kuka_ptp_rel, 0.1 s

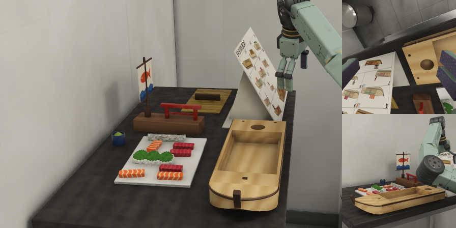R joints -61 108 52 103 49 109 142, 595 -17 209, -4 -26 -96, 39 88 -26, 120. Torso joints 600. Base. Camera 584 1503 652, 24 -91 -34, -97 -23 -5

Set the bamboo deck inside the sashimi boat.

PTP_REL {A1 0.11, A2 -0.30, A3 0.28, A4 -2.18, A5 0.67, A6 1.05, A7 2.50}
